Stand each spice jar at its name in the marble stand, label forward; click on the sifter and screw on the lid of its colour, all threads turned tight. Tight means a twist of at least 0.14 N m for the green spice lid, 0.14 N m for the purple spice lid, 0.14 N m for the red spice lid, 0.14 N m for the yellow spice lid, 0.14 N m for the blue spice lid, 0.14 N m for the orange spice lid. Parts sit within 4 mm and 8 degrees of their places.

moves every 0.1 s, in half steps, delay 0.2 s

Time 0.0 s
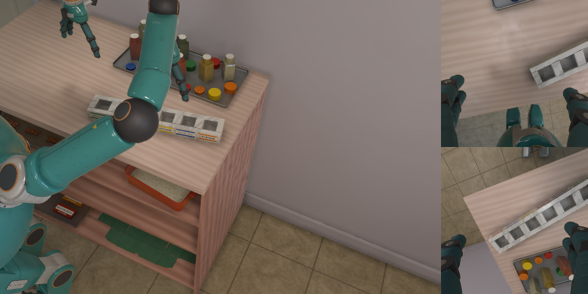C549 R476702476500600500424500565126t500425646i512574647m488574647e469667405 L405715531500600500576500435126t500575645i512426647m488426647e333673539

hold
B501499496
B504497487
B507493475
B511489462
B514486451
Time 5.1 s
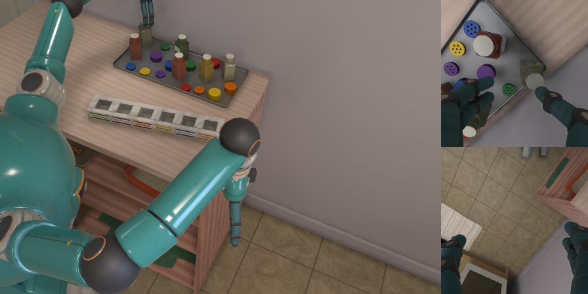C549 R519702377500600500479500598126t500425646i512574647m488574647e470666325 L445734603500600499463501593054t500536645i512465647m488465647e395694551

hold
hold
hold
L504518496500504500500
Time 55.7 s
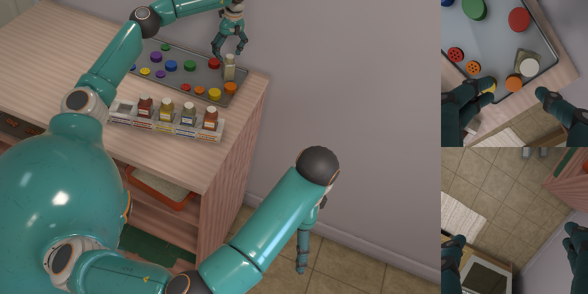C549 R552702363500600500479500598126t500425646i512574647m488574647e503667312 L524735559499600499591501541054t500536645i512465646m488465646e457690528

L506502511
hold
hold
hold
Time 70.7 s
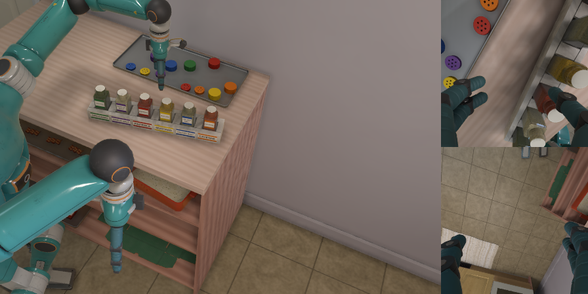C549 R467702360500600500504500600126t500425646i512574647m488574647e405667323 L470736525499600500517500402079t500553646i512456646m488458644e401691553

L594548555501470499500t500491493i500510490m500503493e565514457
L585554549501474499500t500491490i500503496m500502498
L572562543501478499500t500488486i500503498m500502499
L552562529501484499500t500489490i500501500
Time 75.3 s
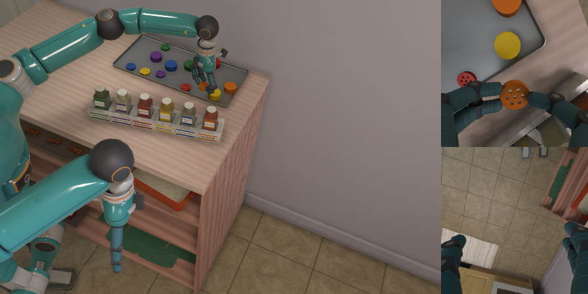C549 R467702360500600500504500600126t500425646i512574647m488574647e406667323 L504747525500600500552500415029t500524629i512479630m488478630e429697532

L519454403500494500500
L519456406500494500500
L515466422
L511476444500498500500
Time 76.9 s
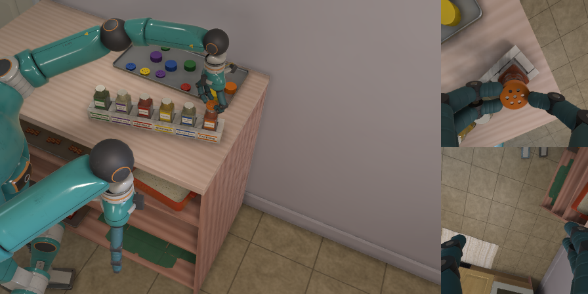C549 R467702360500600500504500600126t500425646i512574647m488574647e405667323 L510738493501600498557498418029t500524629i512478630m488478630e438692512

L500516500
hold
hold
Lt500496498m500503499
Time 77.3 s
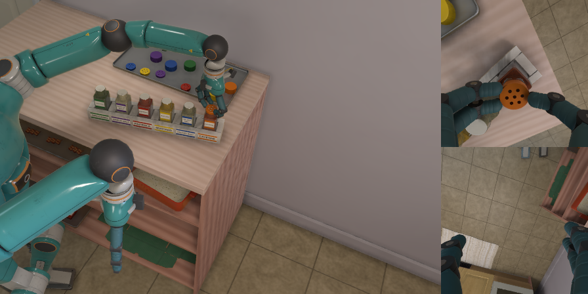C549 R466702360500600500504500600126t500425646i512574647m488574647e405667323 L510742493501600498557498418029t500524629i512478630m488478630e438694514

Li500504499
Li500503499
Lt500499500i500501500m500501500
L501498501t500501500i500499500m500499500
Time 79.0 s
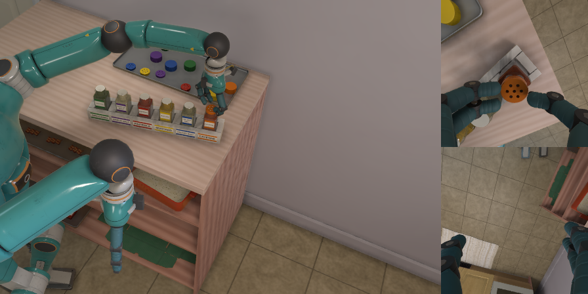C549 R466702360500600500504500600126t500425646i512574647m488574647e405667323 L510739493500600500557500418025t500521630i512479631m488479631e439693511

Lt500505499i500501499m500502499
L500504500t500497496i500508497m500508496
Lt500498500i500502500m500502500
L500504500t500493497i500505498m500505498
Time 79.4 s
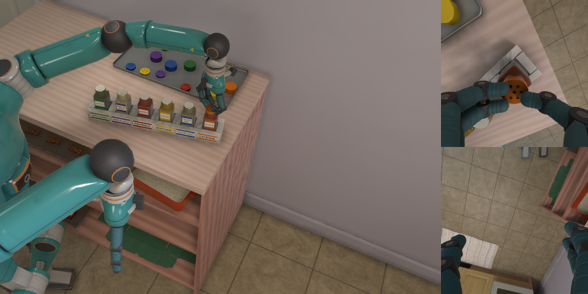C549 R467702360500600500504500600126t500425646i512574647m488574647e405667323 L510740493500600500557500418014t500517629i512486630m488486630e439693511

L500504500t500499502i500498502m500498502
L500506500i500498501m500498501
L500510500
L500514500
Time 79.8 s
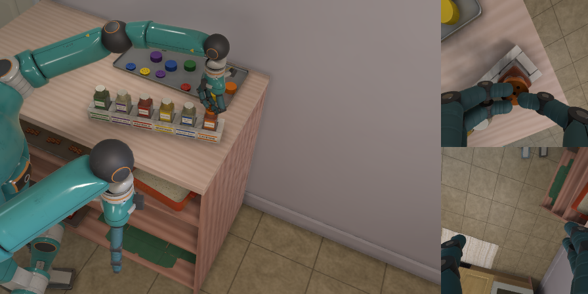C549 R466702360500600500504500600126t500425646i512574647m488574647e405667323 L510741493500600500557500418006t500513628i512490630m488490630e439693512

L500520500m500498501
L501526501
L501528501i500498502m500498502
L501530501i500498503
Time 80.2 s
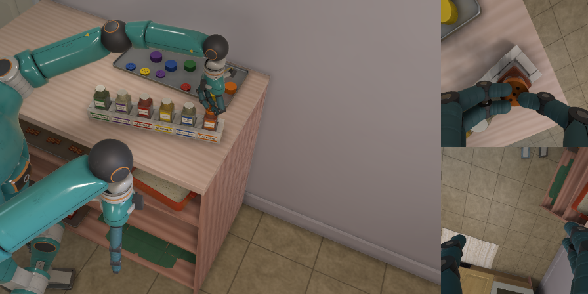C549 R466702360500600500504500600126t500425646i512574647m488574647e405667323 L510741493501600499557499418007t500513628i512489629m488489629e439694512

L500530500
Lt500498500i500501501m500501501
L500530500502500504500t500494498i500503500m500503500
Lt500492497i500505499m500505499
hold
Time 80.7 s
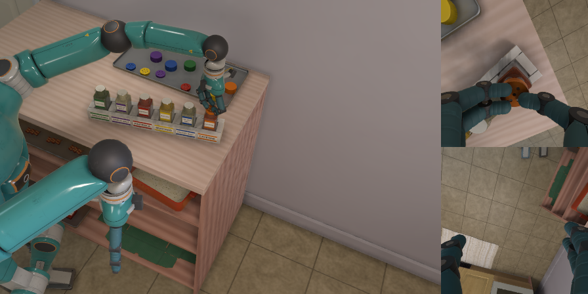C549 R466702360500600500504500600126t500425646i512574647m488574647e406667323 L510742493501600499557499418006t500513627i512489628m488489628e439694513

L503522497
L503504500t500505502i500496503m500496503
L499486507499498501500t500517505i500485505m500485505
L487472534500492500500t500524505i500480505m500480505
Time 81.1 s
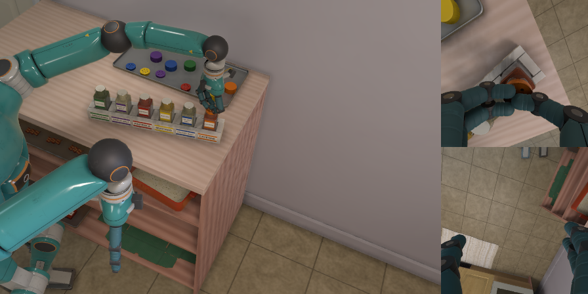C549 R466702360500600500504500600126t500425646i512574647m488574647e406667323 L509742494500600500557500418000t500505624i512493626m488493626e439694513

L473466565500488500500t500520504i500482503m500481503
L464486586500486500500
L461512595500484500500i500494500
L460530599500482500500e451504580
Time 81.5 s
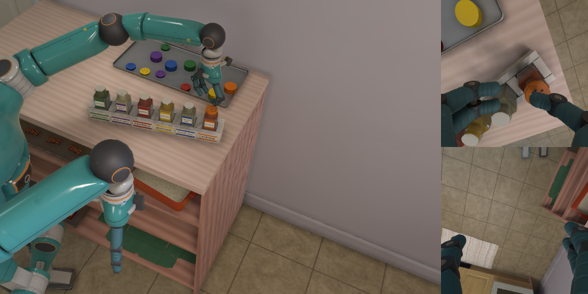C549 R466702360500600500504500600126t500425646i512574647m488574647e405667323 L506737504499600500563500422037t500528630i512474631m488474631e435692518

L458538598500482500500e449506573
L457542596500482500500t500500499e449514567
L458548595500484500500e450518560
L464552589500484500500e455516548
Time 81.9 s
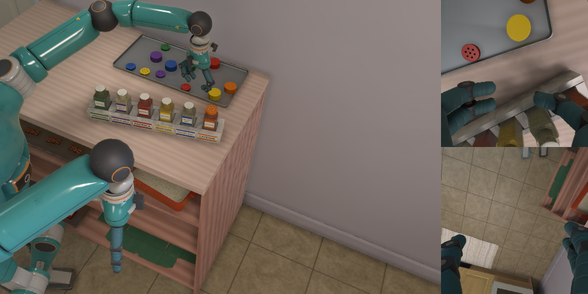C549 R467702360500600500504500600126t500425646i512574647m488574647e405667323 L496744525500600500572500431044t500531630i512470631m488470631e425692535

L469552578500486500500
L478546553500492500500
L488534527500496500500
L495520509
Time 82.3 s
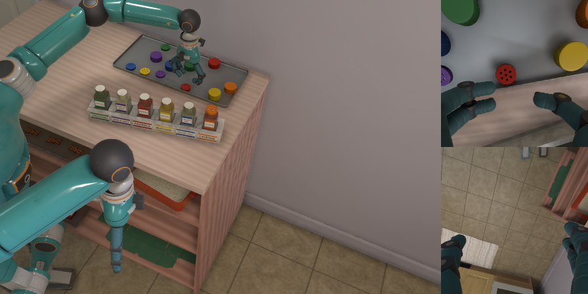C549 R466702360500600500504500600126t500425646i512574647m488574647e406667323 L488755544500600500580500440044t500531629i512470631m488470631e415696546

hold
hold
hold
L500512500
L500524500
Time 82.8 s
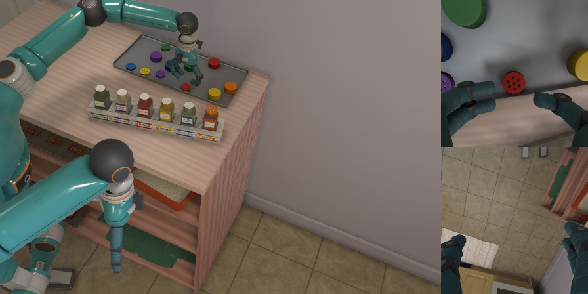C549 R466702360500600500504500600126t500425646i512574647m488574647e406667323 L487758546500600500580500441044t500531629i512470631m488470631e413698548

L501536499
L501542499
L500536500
L500524500
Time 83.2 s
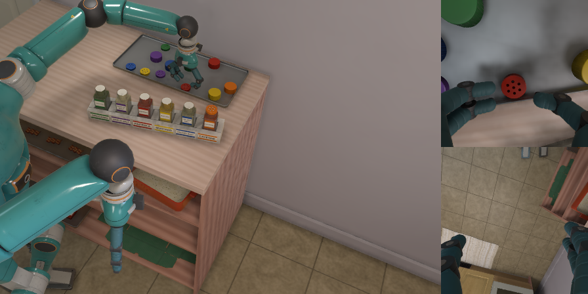C549 R466702360500600500504500600126t500425646i512574647m488574647e406667323 L487763546500600500580500441044t500531629i512470631m488470631e413699549

L500512500
hold
hold
Lt500494500i500505500m500505500
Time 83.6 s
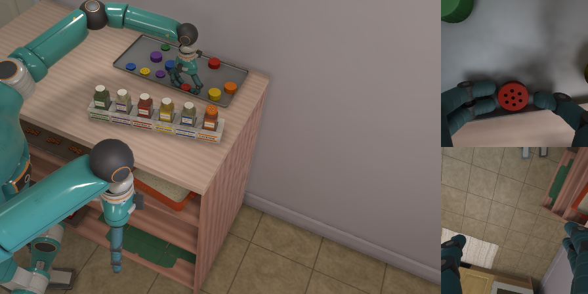C549 R466702360500600500504500600126t500425646i512574647m488574647e406667323 L488768546500600500580500440043t500531629i512470631m488470631e413701549

hold
Li500505500m500505500
Lt500497500i500505500m500505500
Li500505500m500505500
Lt500503500i500500501m500505500
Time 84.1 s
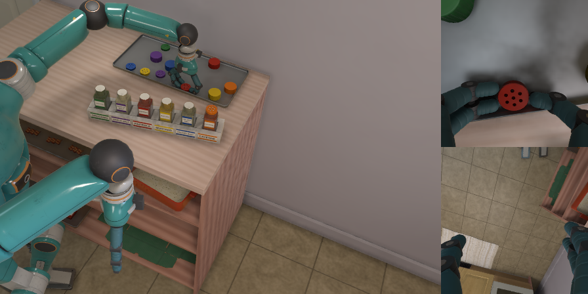C549 R466702360500600500504500600126t500425646i512574647m488574647e406667323 L487768546500600500580500440034t500526629i512475630m488474630e413701549

Lt500501499i500501500m500501500
Lt500496498i500503499m500502499
Lt500491497i500506498m500504498
Lt500491497m500505498
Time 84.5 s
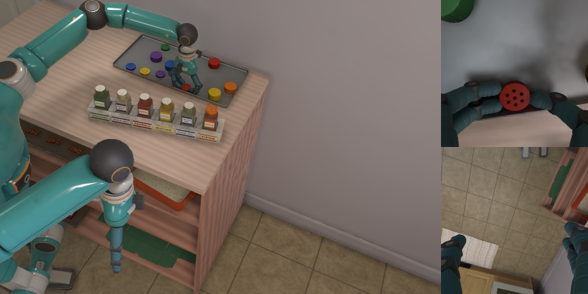C549 R466702360500600500504500600126t500425646i512574647m488574647e406667323 L487768546500600500580500440033t500527629i512477630m488478630e413701549

Lt500491497i500508498m500507498
Li500508497
Lm500508497
hold
hold
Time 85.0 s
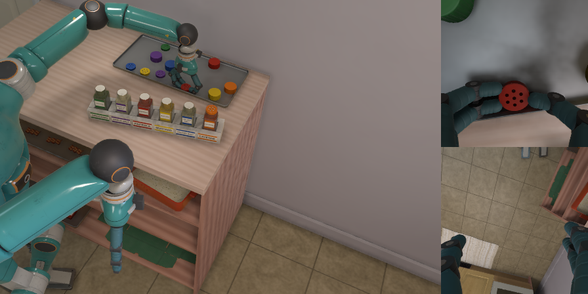C549 R466702360500600500504500600126t500425646i512574647m488574647e406667323 L487768546500600500580500440029t500524629i512478630m488478630e413701549

L499480499t500493497i500507497m500507497
L497456494t500494498i500506498m500506498
L489434482500502500500
L479424470500506500500t500495498i500505498m500505498
L467424456500510500500m500504498
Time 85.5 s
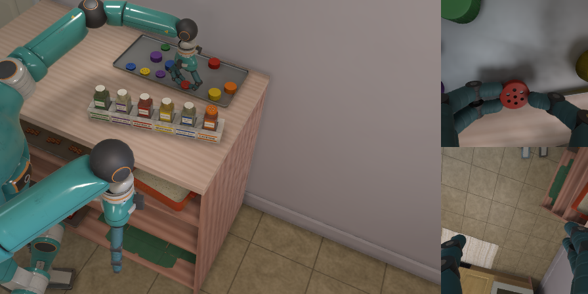C549 R467702360500600500504500600126t500425646i512574647m488574647e406667323 L487762545500600500580500440029t500524629i512478630m488479630e413700549

L460430443500514503500e475472507
L451436432500516503500e475472507
L445446424499516501500
L439454416500518500500t500495498
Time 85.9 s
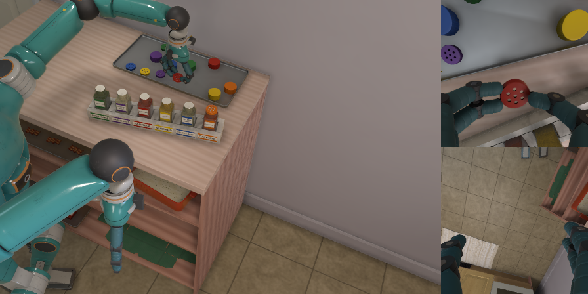C549 R466702360500600500504500600126t500425646i512574647m488574647e406667323 L479746534500600501575501434029t500525630i512478630m488479630e408694551

L436458413500518500500
L437462412499518501500
L442468419499518501500
L455476437499514501500
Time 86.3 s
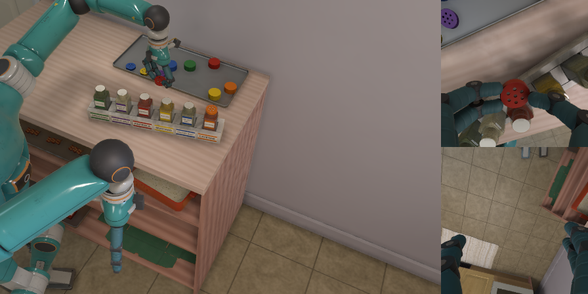C549 R466702360500600500504500600126t500425646i512574647m488574647e405667323 L466735515501600501565500424029t500525630i512478630m488479630e403690552

L470484459499510501500
L485494481
hold
L501500499499500501500
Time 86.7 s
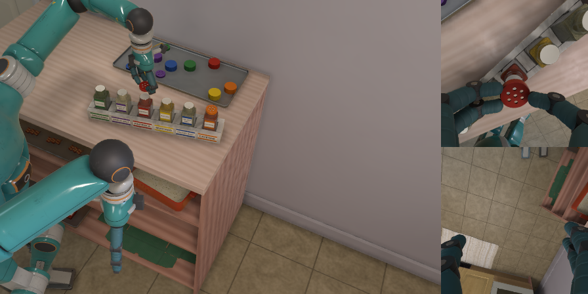C549 R466702360500600500504500600126t500425646i512574647m488574647e405667323 L457731503501600501557500418029t500525630i512479630m488479630e403688551

hold
L500500500
hold
L499502501
L499510501496500499500
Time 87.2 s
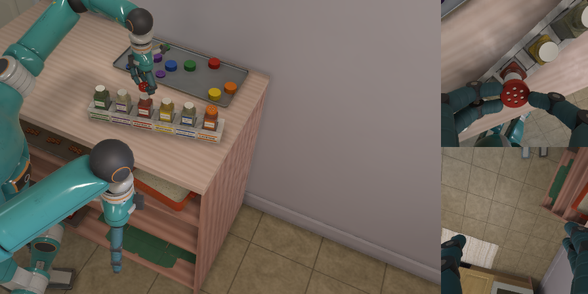C549 R467702360500600500504500600126t500425646i512574647m488574647e405667323 L457731503500600501557500418029t500525630i512479630m488479630e403688551

L497520503491500497500
L497528503494500497500
L499534501
L500534500
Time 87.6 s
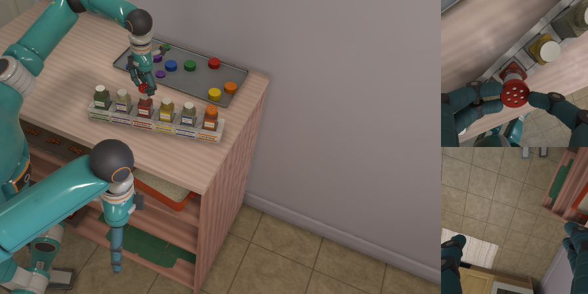C549 R467702360500600500504500600126t500425646i512574647m488574647e405667323 L457733503501600497557497418029t500525630i512479630m488479630e401689553

L501528501
L500520500e496498502
L500516500
hold
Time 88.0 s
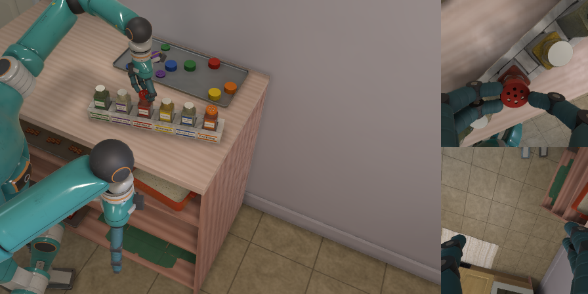C549 R467702360500600500504500600126t500425646i512574647m488574647e405667323 L457740503502600497557497418029t500525630i512479630m488479630e400691554

hold
hold
L500500500t500498499i500502500m500502500
L500498500t500500501i500501500m500501500
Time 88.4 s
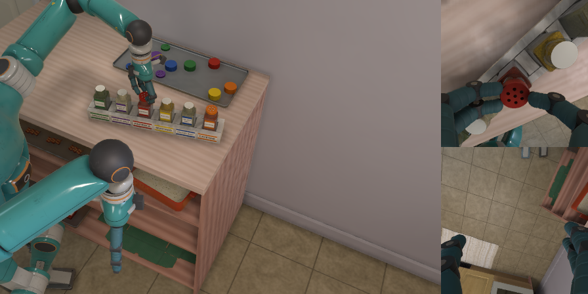C549 R466702360500600500504500600126t500425646i512574647m488574647e405667323 L457741503502600497557496418029t500525629i512478630m488479630e400690554

L500494500t500502500i500498500m500498500
L500490500t500503500i500497500m500497500
L501488499504500501500t500505500i500495500m500495500
L501488499509500503500t500503500i500495500m500495500
Lm500496500
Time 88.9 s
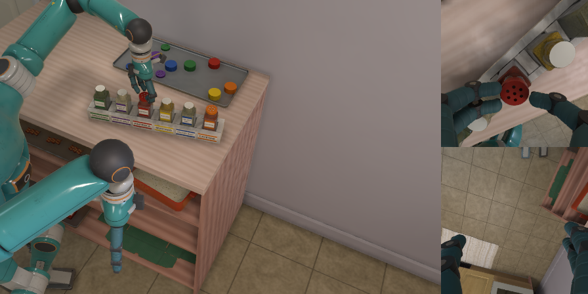C549 R466702360500600500504500600126t500425646i512574647m488574647e405667323 L457740503501600497557497418033t500527630i512477631m488477630e400690554

L500498500
hold
hold
Lt500493500i500504500m500504500
L500502500t500485500i500512500m500512500
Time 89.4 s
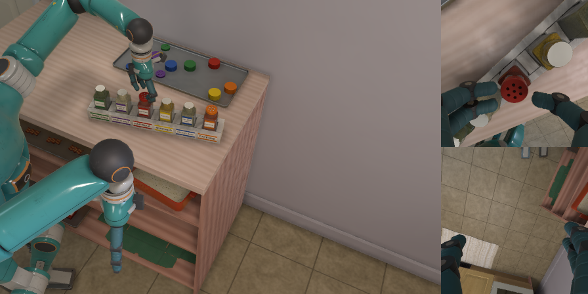C549 R466702360500600500504500600126t500425646i512574647m488574647e405667323 L457739503501600500557500418039t500529630i512472631m488473630e402689552

L500504500t500487500i500512500
L500504500t500491500i500512500m500511500
Lt500496500i500505500m500505500
L500502500t500506499i500501499m500501499
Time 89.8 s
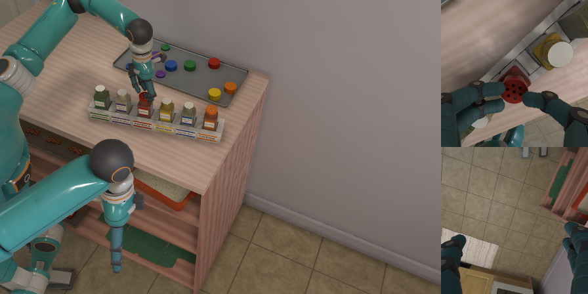C549 R466702360500600500504500600126t500425646i512574647m488574647e405667323 L457739503501600500557500418017t500516630i512482631m488483630e402689552

L500504500t500497496i500507497m500507497
L500504500t500500499i500501500m500501500
L500504500t500492496i500506497m500506497
L500506500t500499502i500499502m500499502
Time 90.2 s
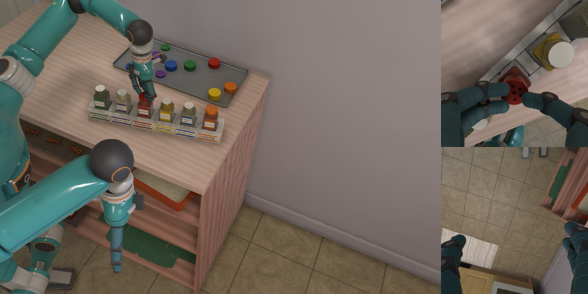C549 R466702360500600500504500600126t500425646i512574647m488574647e405667323 L457740503501600500557500418010t500516628i512488629m488488629e402690553

L500510500t500496499i500504499m500504499
L500514500t500502503i500497502m500497502
L500518500
L500522500i500496503m500496503
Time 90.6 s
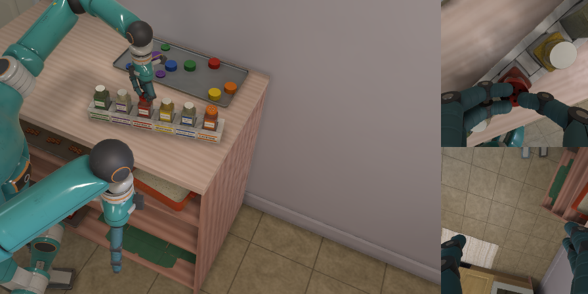C549 R466702360500600500504500600126t500425646i512574647m488574647e405667323 L457741503501600501557500418004t500512628i512491629m488491629e402690553

L500526500t500503503i500496503
L500528500t500504504i500495504m500496504
L500528500m500495505
Lt500505505i500494505
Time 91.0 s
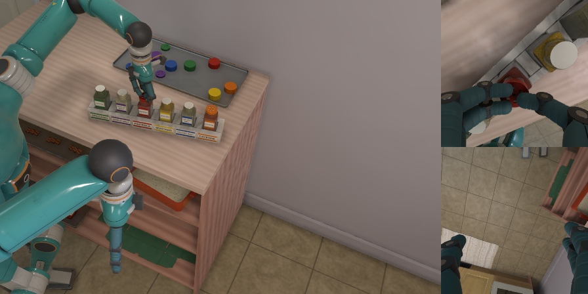C549 R466702360500600500504500600126t500425646i512574647m488574647e405667323 L457741503502600500557499418004t500511627i512490628m488490628e401690553

Li500494506m500494506
Lt500506506i500493506
Lt500507506i500493507m500493507
L500526503t500512506i500487507m500488507
L500510508t500524505i500476506m500476506
L502494518t500531504i500468504m500468505
L505486548t500529502i500469502m500469502
L508486576t500521501i500490499m500488499
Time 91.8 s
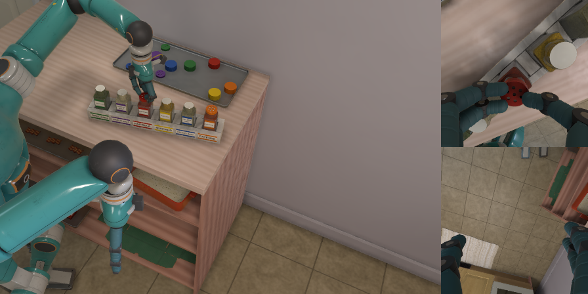C549 R466702360500600500504500600126t500425646i512574647m488574647e405667323 L457740504501600500557500418026t500523630i512479632m488480631e401690553

L510500592500502500500t500499499i500505498m500505498
L511520597t500489498i500511498m500511498
L512536599t500486498
L512542601t500492499i500505499m500505499
